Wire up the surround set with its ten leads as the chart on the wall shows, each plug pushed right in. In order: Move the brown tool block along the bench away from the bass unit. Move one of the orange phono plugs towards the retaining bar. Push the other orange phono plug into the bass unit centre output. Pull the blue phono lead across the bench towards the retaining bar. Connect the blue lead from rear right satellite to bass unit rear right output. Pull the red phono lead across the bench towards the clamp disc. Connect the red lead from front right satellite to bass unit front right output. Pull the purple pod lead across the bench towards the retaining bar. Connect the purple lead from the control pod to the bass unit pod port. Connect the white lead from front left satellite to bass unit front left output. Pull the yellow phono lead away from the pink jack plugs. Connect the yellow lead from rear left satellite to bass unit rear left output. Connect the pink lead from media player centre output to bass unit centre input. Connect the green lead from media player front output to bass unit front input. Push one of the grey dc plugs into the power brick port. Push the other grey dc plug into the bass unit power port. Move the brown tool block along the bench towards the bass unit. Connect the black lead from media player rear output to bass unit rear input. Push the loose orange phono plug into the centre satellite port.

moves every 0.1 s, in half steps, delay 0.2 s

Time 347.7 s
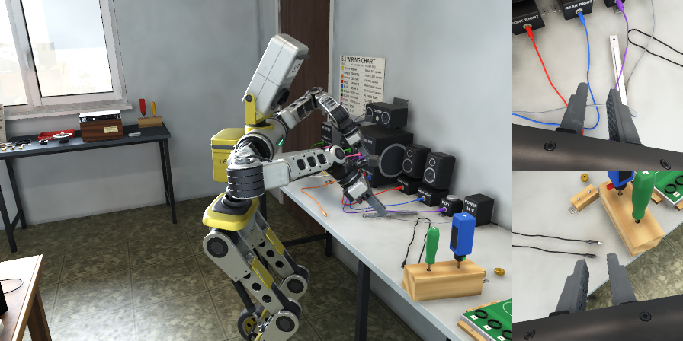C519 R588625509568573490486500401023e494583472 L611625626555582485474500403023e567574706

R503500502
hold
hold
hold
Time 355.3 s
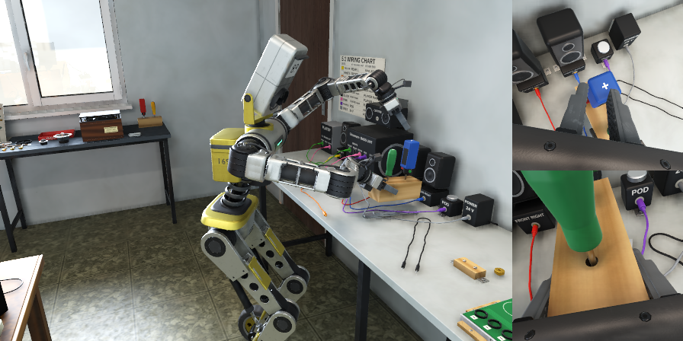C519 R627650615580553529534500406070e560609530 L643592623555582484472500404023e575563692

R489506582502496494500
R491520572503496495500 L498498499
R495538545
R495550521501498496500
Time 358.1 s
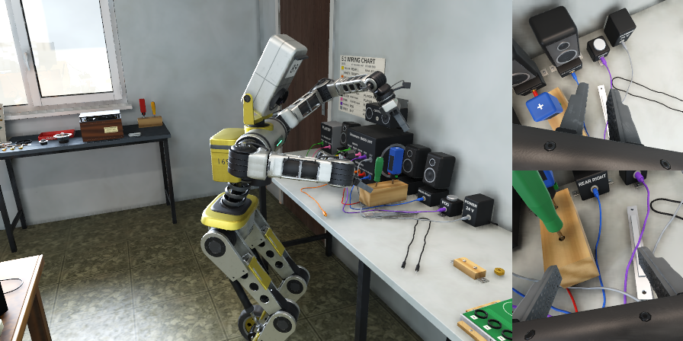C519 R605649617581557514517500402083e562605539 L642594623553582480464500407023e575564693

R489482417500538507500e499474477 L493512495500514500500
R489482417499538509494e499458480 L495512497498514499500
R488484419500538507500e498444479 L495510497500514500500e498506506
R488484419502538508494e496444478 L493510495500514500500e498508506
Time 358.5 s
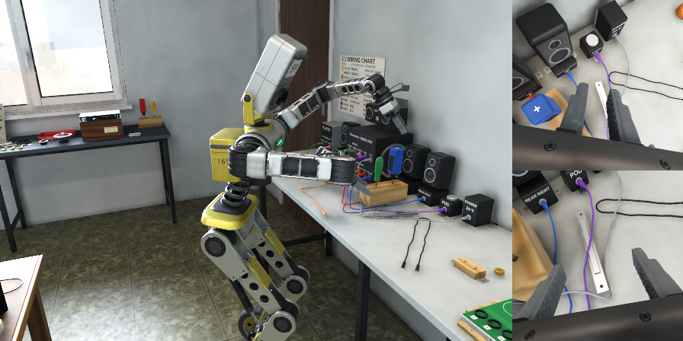C519 R602645600578562492489500401071e562600534 L640596622551582474454500411023e574566695

R489482417502538508500e492454470 L493510495500514500500
R491482418502538508494e489458473 L494510498500514500500
R490482420503538507500e487460469 L492510497500514500500
R490482420503538507494e484454467 L493510495500514500500
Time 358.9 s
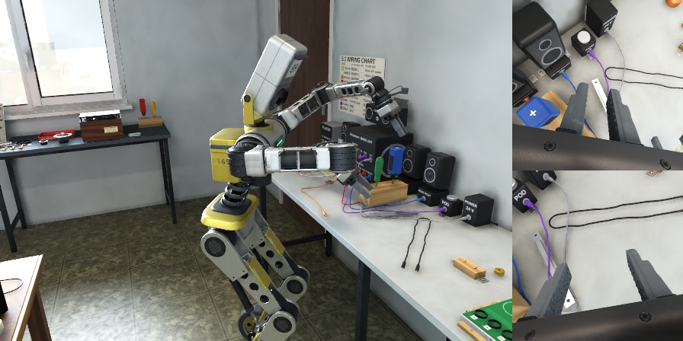C519 R600641582569566471462500408059e561589528 L639599621548582469445500416023e574569697

R488484419504536508500e480448469 L493510495500514500500
R488484419505536506495e476454464 L494512498499514502500
R488482419504538505500e475458466 L492512497499514502500
R490482420505538506494e473468465 L493510495500514500500
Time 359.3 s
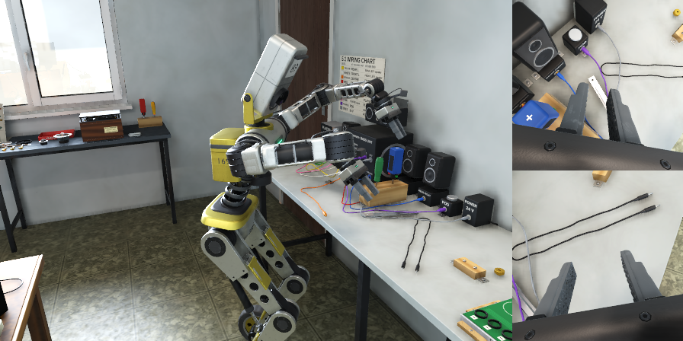C519 R597637564556571456437500422048e557579521 L638601620544582464436500423023e573570698

R490482420505536506500e472480456 L493508495500514500500
R490482420505536506494e471484458 L495510497500514500500
R490482420505538503500e470484459 L495510497500514500500
R490482420505538503494e469482464 L492512497500514500500
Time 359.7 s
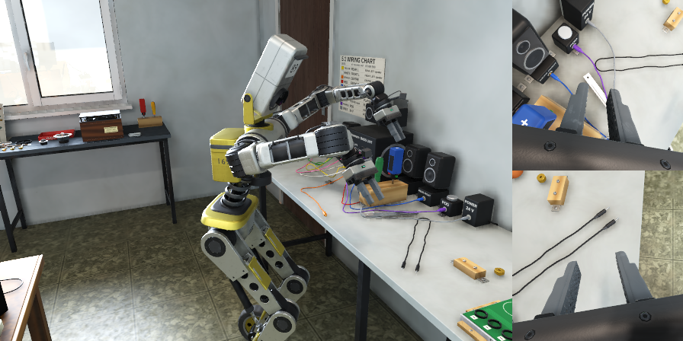C519 R595633546538575446418500442036e551572512 L636603620540582459428500430023e573572700

R489482417507536505500e466484462 L493510495500512500500
R488484419508536503494e466490462 L493510495500514500500
R488484419506538502500e466484469 L493510495500514500500
R489482422506536502500e466484472 L494512498500514500500
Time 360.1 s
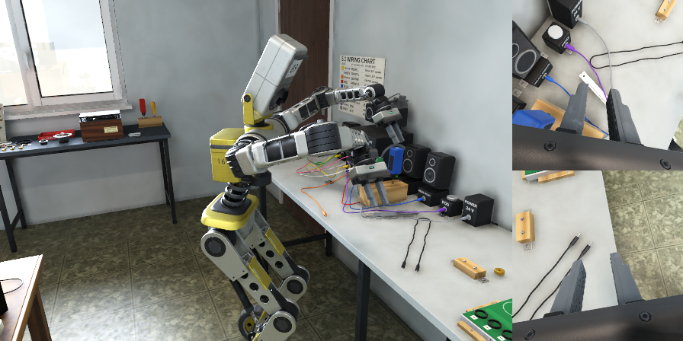C519 R593629528520578441405500468024e544569503 L635606619536582455422500438023e573574700

R491482425507534500500e469490474 L494512498500514500500
R491486435504530501500 L495510497500512500500
R495492462503518499500 L497506498500508500500
hold
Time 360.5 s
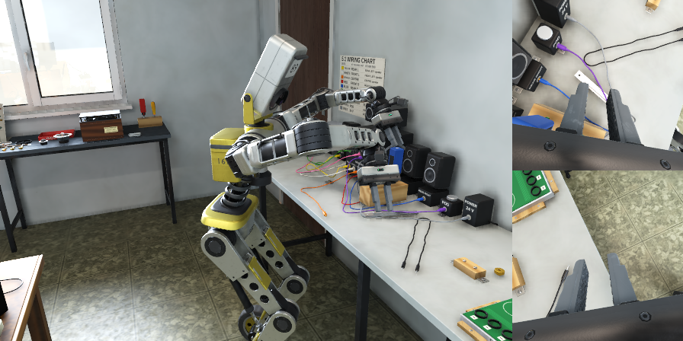C519 R590626511504582443400500494024e536566496 L633608618531582452416500446023e573576701

R500498500500500500500
R502500501
hold
B500500501
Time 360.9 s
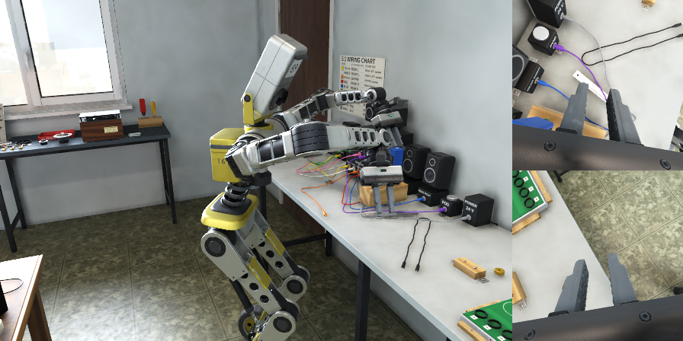C519 R590625508500582443400500499024e534566495 L633608618529582451414500449023e573576701

B501500511
B501500528
L501500503 B501500545
R501500503 B502500554
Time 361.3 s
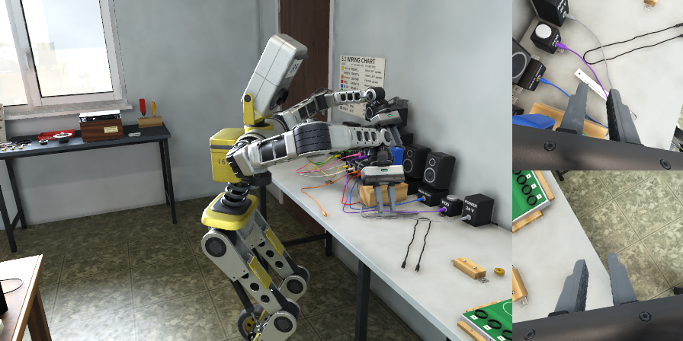C519 R592625510502582443400500497024e536566495 L633608621531582452415500447023e572576702

R501500503 B502500552
B502500541
B501500524
R499500497
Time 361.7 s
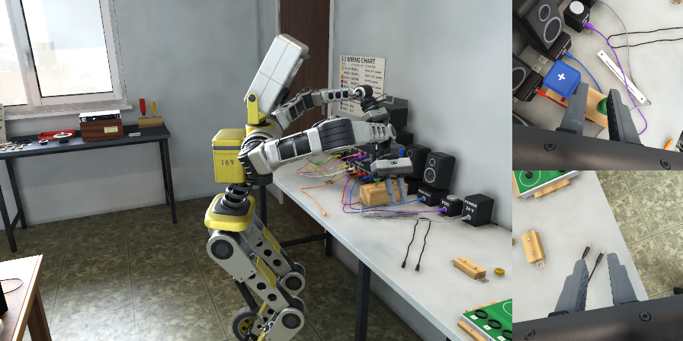C519 R606625527510582444402500482024e552566503 L629608642538582457425500434023e557576713

R498500496 L501500496
hold
L500500500
hold
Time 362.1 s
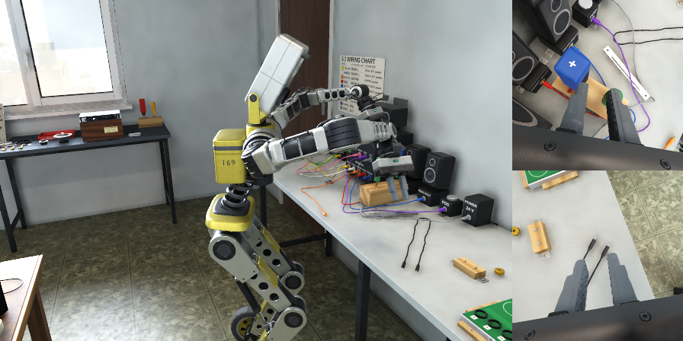C519 R608625529512582444402500479024e557566505 L628608645539582458426500432023e553576715

hold
hold
R506526499500516500500 L509494501500508500500
R511550498500530500500 L519486501500518500500
R515562496500536500500 L524486500500522500500
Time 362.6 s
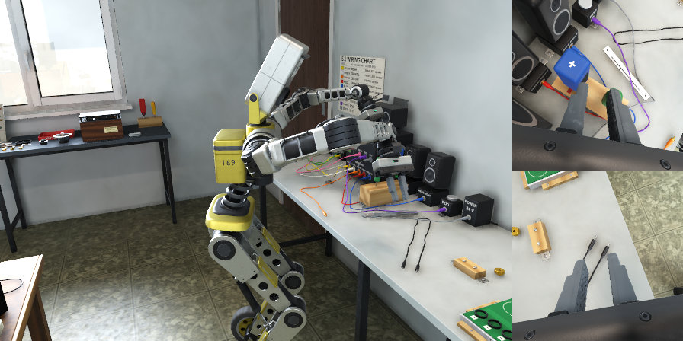C519 R608625529512582444402500479024e556566505 L628608645539582458426500432023e553576715

R513560495500536500500 L522484500500522500500
R512560496500536500500 L519484501500520500500
R512560496500536500500 L522484500500520500500
R512558496500536500500 L522486500500522500500
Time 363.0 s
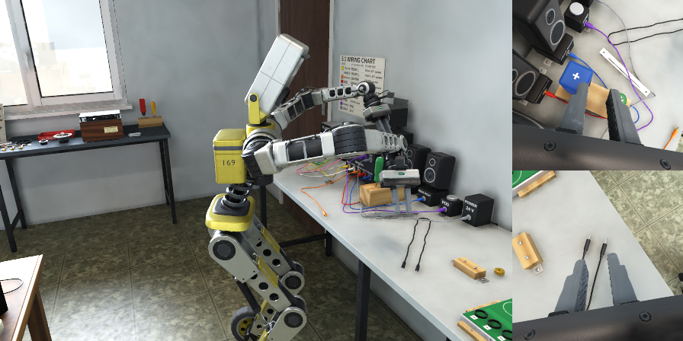C519 R610637528497582443400500504024e563573510 L633605646532582453417500444023e557576712

R512558496500534500500 L522484500500522500500
R514558497500534500500 L522484500500520500500
R512556496500534500500 L519486501500518500500
R508534498501520498500 L512492501500512500500
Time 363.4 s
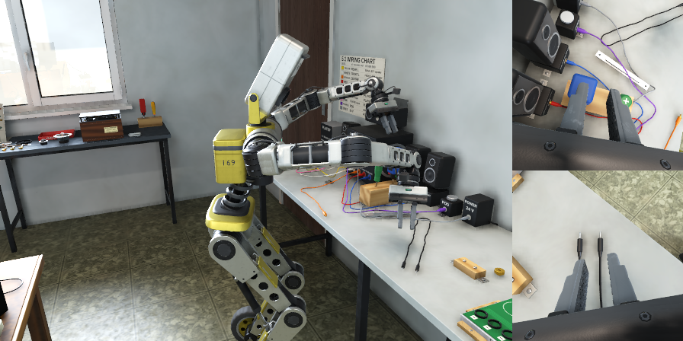C519 R613650528482582446405499531024e568583516 L637602646524582448409500458023e562576707

R502510501499506497500
hold
hold
R490518479
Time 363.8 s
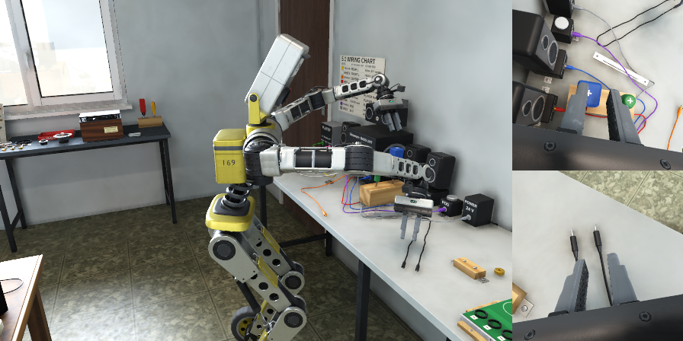C519 R615658527474582449411500546024e571589520 L640600646519582446406500467023e566575703

R481536460
R478544458502502501500
R481544465
R485542475
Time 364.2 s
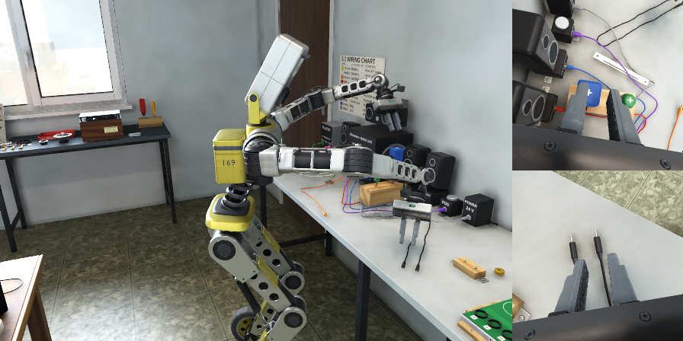C519 R613662523474582449411500546024e569590516 L640600646519582446406500467023e566575703

R491538484
R497530493
R499520497
R500512500
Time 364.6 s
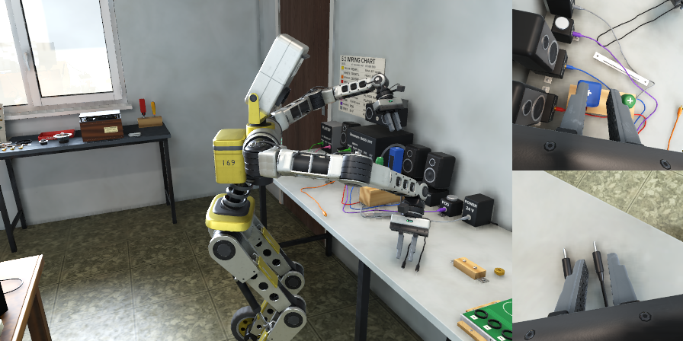C519 R609671517473582450412500547024e568594513 L640600646519582446406500467023e566575703

hold
hold
R500502500500500500476
hold
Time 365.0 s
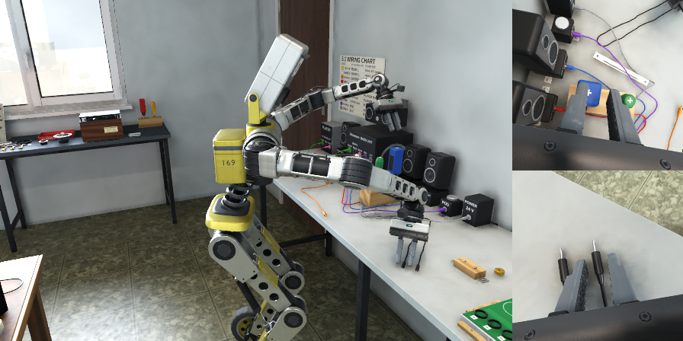C519 R609674517473582450412500547024e568596513 L640600646519582446406500467023e566575703

hold
hold
R499498502
R498472506500496500500
R496444512500492500500
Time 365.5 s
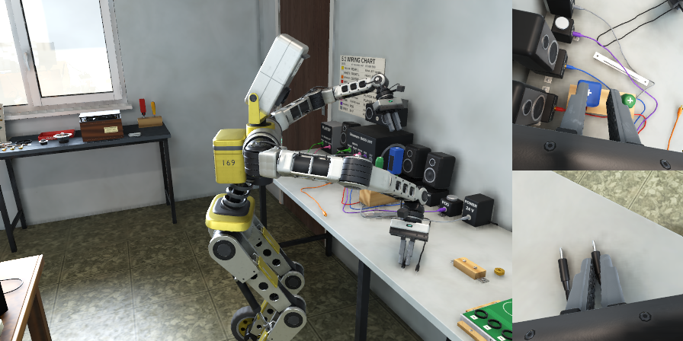C519 R609674517473582450412500547009e568596513 L640600646519582446406500467023e566575703

R484438516500482500500e488450482 L500498500
R470448516499474502500
R464462514500468500500
R464472514500468500500
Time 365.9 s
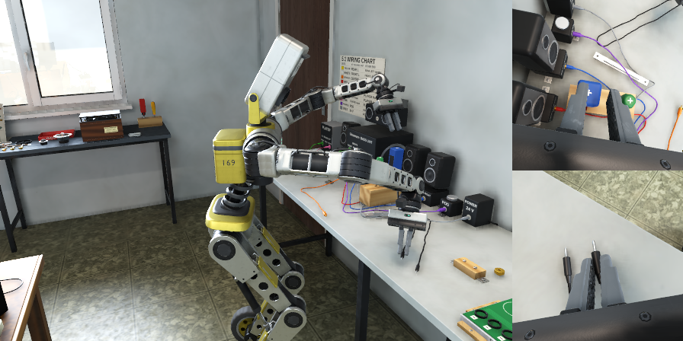C519 R608665519477582448408500540009e566589511 L640600646519582446406500467023e566575703

R463476511500468500500
R463476511499468502500
R462476513499468502500
R462478513499468502500
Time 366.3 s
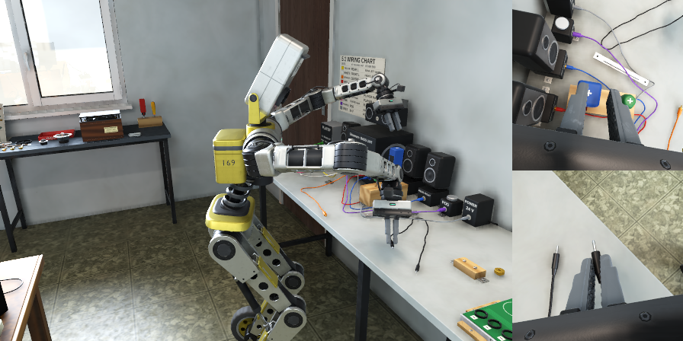C519 R600657522491582444401501517009e561582504 L640600646519582446406500467023e566575703

R463478511502466501500
R462476513502466501500
R462476513500468500500
R468478512500470500500
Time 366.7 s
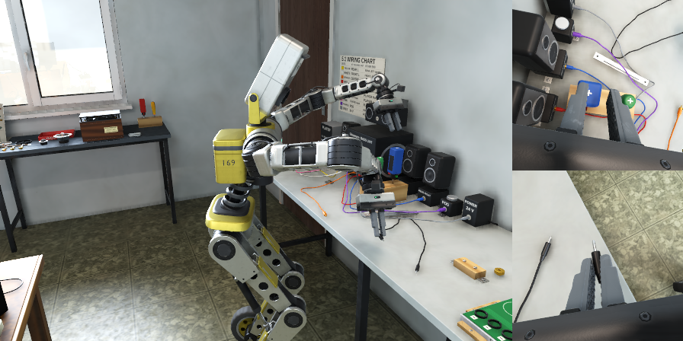C519 R592652525505582443400500491009e556577499 L640600646519582446406500467023e566575703

R480488508500482500500
R493496503
R500500500499500502500
hold
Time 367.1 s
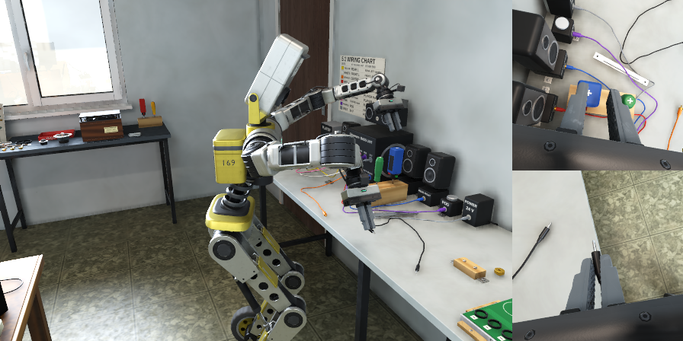C519 R585648528517582446404501471009e552575495 L640600646519582446406500467023e566575703

hold
hold
R502500501 L501500498 B500500498
L501500496 B500500497
R502500501 L502500494500502500500 B500500496
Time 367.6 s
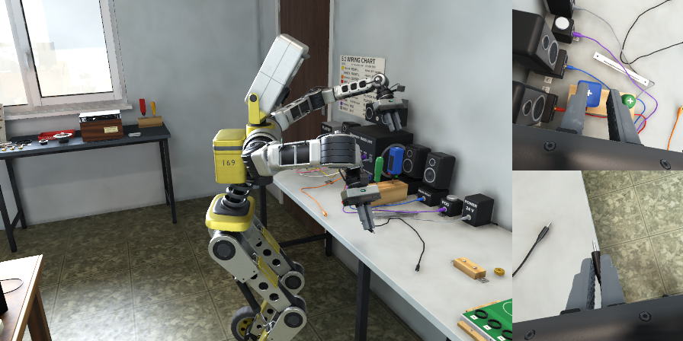C519 R585648528517582445404500470009e552575496 L640600646519582446406500467023e566575703

R502500504500498500500e503492507 L501500496 B500500495
R505500506 L501500496 B500500494
R507500507500498500500 L501500496 B500500493
R507500507500498500500 L502500494 B500500492
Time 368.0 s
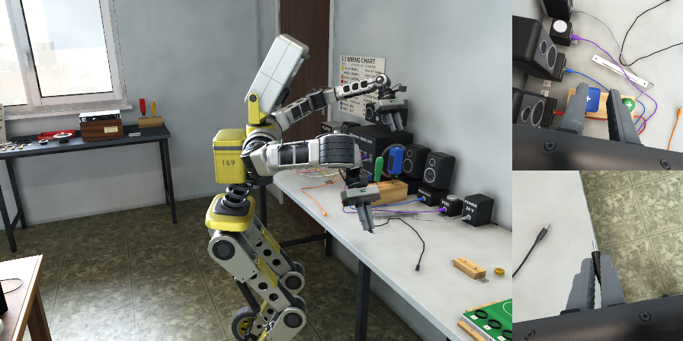C519 R584648527516582445404500471009e551574496 L641600643518582446405500469023e568575701

R506500509500496500500 L502500494500502500500 B500500490
R508500510 L502500494 B500500489
R509500511501496498500 B500500489
R511500512500496500500 L502500497 B500500488
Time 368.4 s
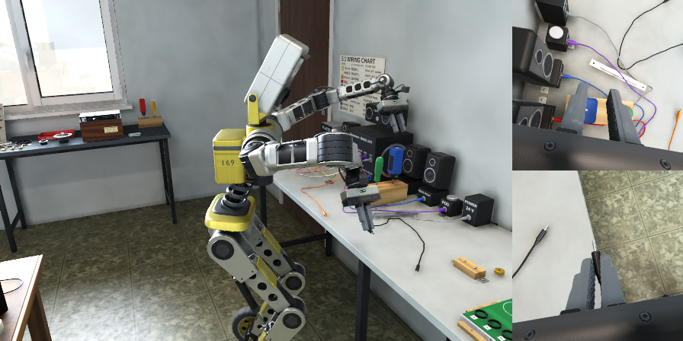C519 R584648526516582445404500472009e550574496 L642600638516582445404500472023e571575698

R511500515500496500500 L502500497 B500500486
R513500516500494500500 L502502494500502500500 B500500485
R515500517500494500500 B500500485
R516500519500494500500 L501500496 B500500484
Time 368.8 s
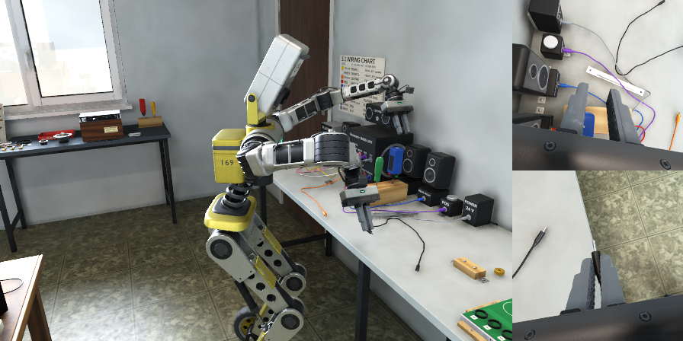C519 R583648526515582445404500473009e548574496 L644600632514582444403500476023e575575695

R516500519500494500500 L501500496 B500500483
R516500519500494500500 L499500494 B500500482
R518500523500492500500 L501500496 B500500482
R520500524500492500500 L499500497500502500500 B500500481
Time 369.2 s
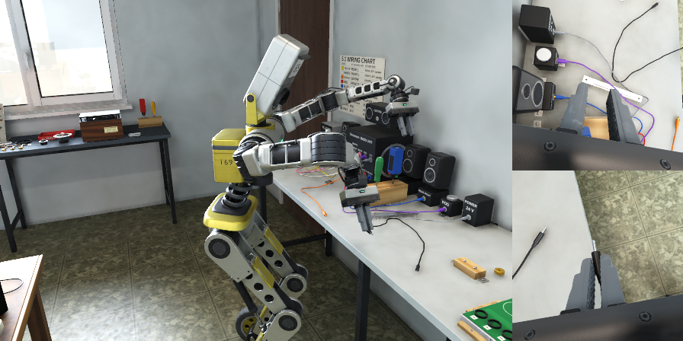C519 R583648525515582445404500473009e546574496 L645600623511582444402500481023e580575690

R520500524501492498500 L499500497 B500500480
R520500524501492498500 L501500496 B500500479
R519500525500492500500 L501500496 B500500479
R521500526500492500500 B500500478
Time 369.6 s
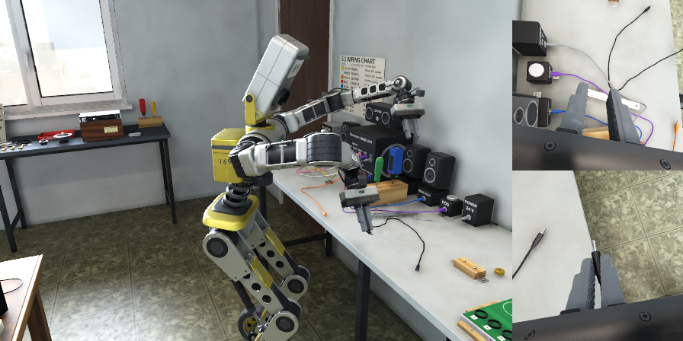C519 R583648525515582445404500473009e543574497 L646600614507582443401500488023e585575684

R522500528500492500500 L501500498 B500500478
R522500528500492500500 B500500477
R525500527500490500500e519494525 L499500497 B500500477
R525500527500490500500 L499500497500502500500 B500500476
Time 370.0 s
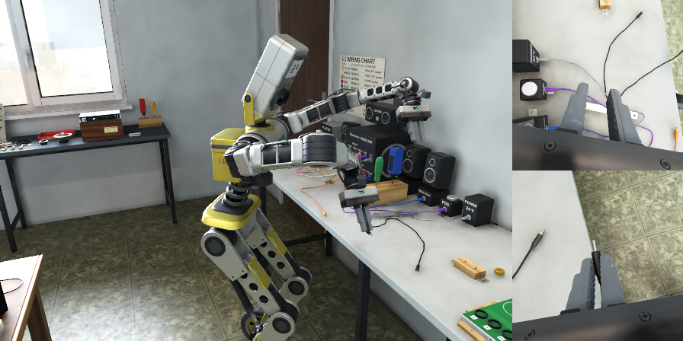C519 R582648525515582445404500474009e540574498 L646600603503582443400500495023e590575677

R524498529500492500500 L499500497 B500500476
R524500532500490500500 B500500476
R526500530500490500500 B500500476
R526500530501490498500 B500500475
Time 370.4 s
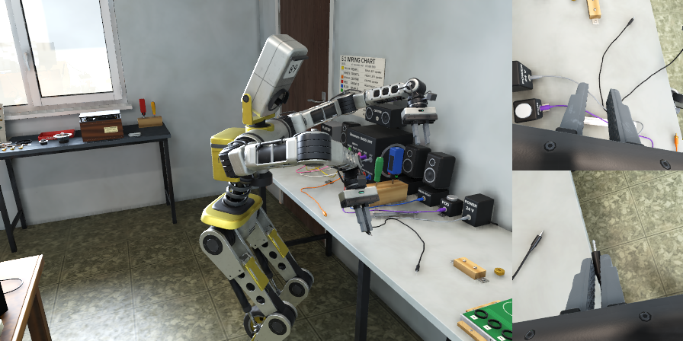C519 R582648524515582445403500474009e537574500 L646600591498582443400500503023e596575669

R527500531501490498500 L499500497 B500500475
R526500533500490500500 B500500475
R526500533500490500500 B500500475
R527500531500490500500 B500500476
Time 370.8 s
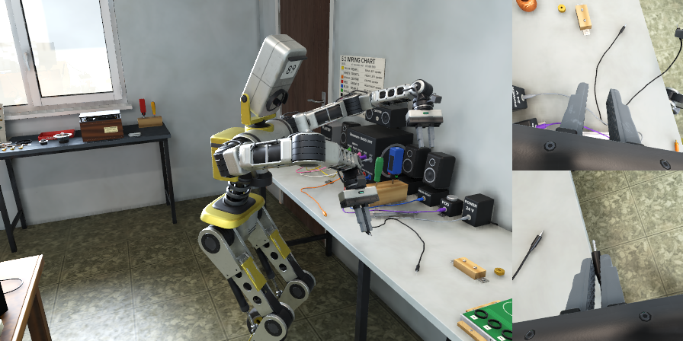C519 R582648524515582445403500474009e534575501 L644600579494582443401500510023e600575661

R527500531500490500500 B500500476
R526500533500490500500 B500500475
R524500532500490500500 B500500475
R526500530500490500500 B500500476
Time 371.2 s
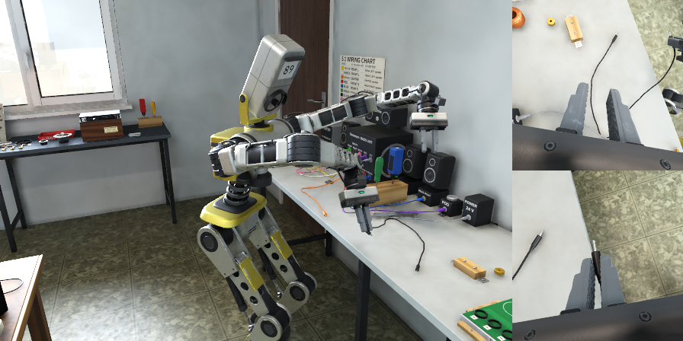C519 R582648524515582445403500474009e531576504 L642600568490582444402500518023e604575653

R527500531500490500500 L501498503 B500500477
R527500531500490500500 B500500477
R526500530501490498500 L501500503 B500500477
R524500529501490498500 B500500477
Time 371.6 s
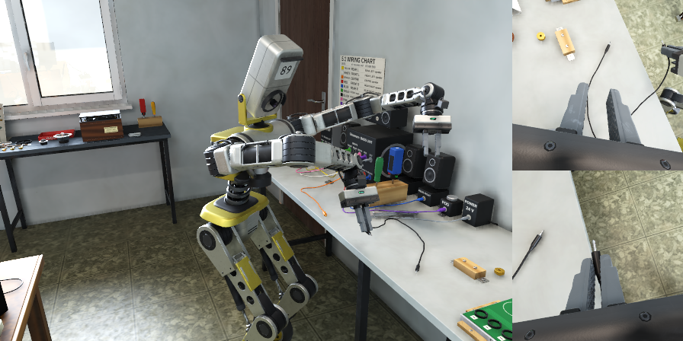C519 R582648524515582445403500474009e528577506 L639600557485582445403500525023e608575644

R524500529500490500500 B500500478
R524500529500490500500 L502500501 B500500479
R524500529500492500500 L502500504500498500500 B500500479
R522500528500492500500e517498524 B500500480
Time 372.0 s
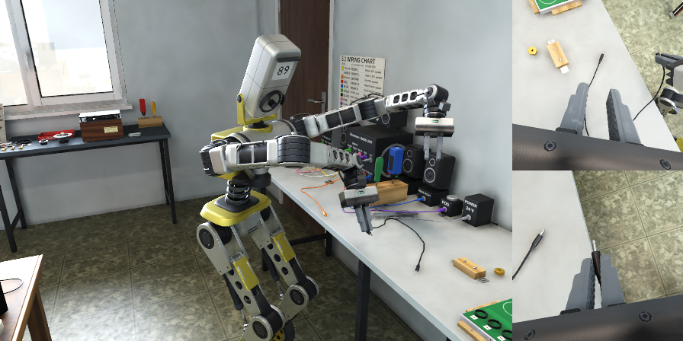C519 R582648525515582445404500474009e525578508 L636600547482582446405500532023e610575636

R521500526500492500500 L501500503 B500500480
R521500526500492500500 L502500504 B500500481
R521500526500492500500 B500500482
R520498524500492500500 L502500504 B500500483
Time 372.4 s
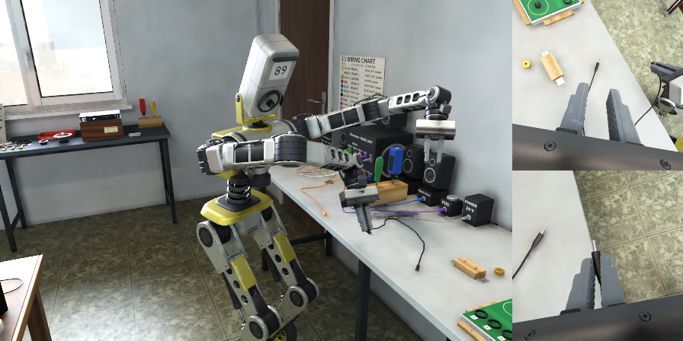C519 R583648525515582445404500474009e523578511 L632600539479582447407500537023e612575630

R520500524500492500500 B500500484
R520500521500492500500 L502500504500498500500 B500500484
R517500521500492500500 B500500485
R515500520500494500500 L502500504 B500500486
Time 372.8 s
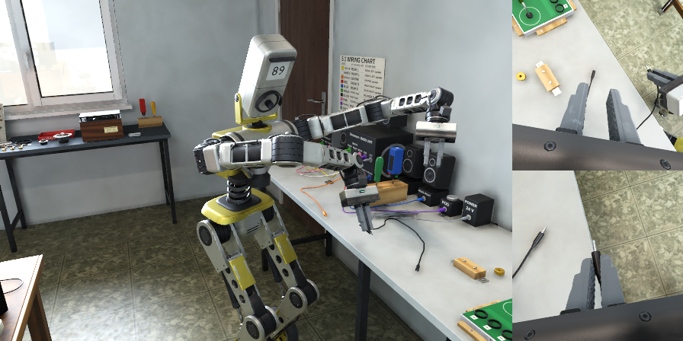C519 R583648526515582445404500473009e521579514 L629600532476582448409500542023e614575624

R516500519500494500500 L502500504 B500500487
R515500517500494500500 L502500504 B500500488
R515500517501494498500 L502498504 B500500490
R513500516 L501498506500498500500 B500500491
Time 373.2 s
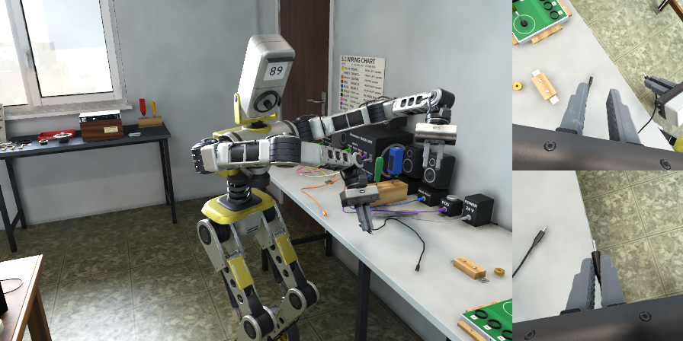C519 R583648526516582445404500472009e520579516 L626600527474582449411500545023e615575619

R513500514500496500500 L502500504 B500500491
R509500511 L502502504 B500500492
R508500510500496500500 L502500504 B500500493
R508500510500496500500 L504500505 B500500495
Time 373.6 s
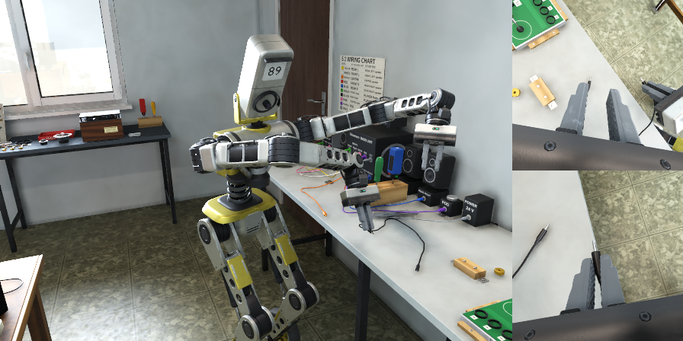C519 R584648527516582445404500472009e519580518 L624600524473582450412500547023e615575617

R508500510 L504500505500498500500 B500500496
R506500509500498500500 L504500505 B500500497
R504500505 L502500504
R505500503500498500500 L502500504 B500500499
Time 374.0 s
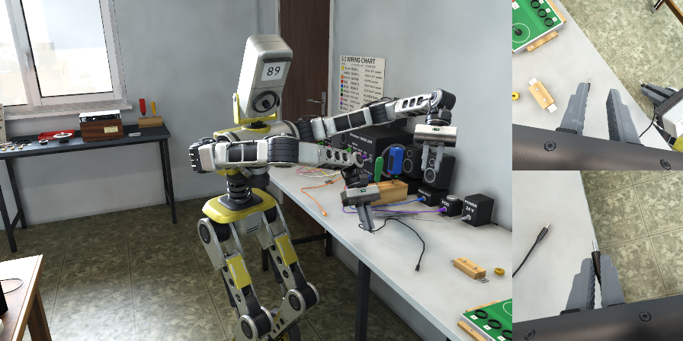C519 R584648527517582445404500471009e519580519 L624600523473582450412500548023e616575616

L502500504
R501500503 L502500504500498500500
R501500503
hold
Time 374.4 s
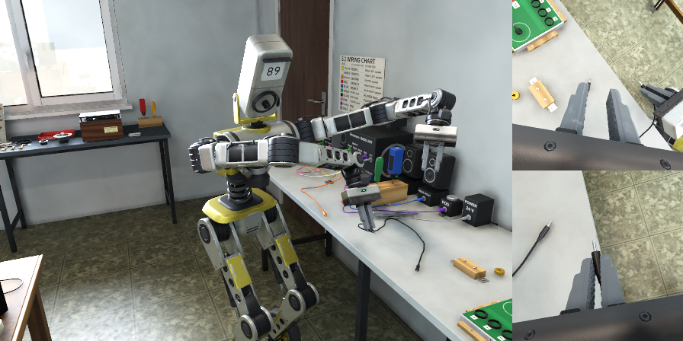C519 R585648528517582446405500470009e519581519 L624600523473582450412500548023e616575616

hold
L500540500
L498578499
L501596498
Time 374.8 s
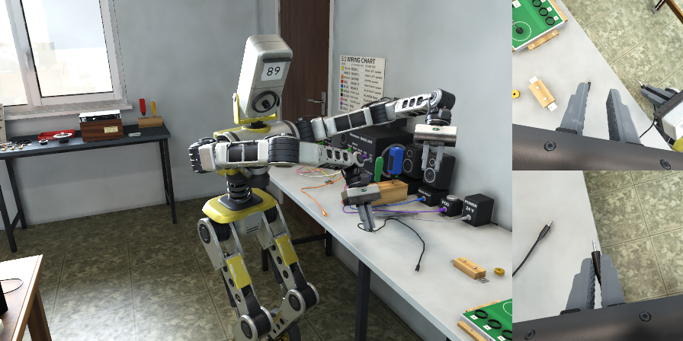C519 R585648528517582446405500470009e519581520 L624600523473582450412500547023e616575616

L499594497
L498592499
L500592500
L500592500
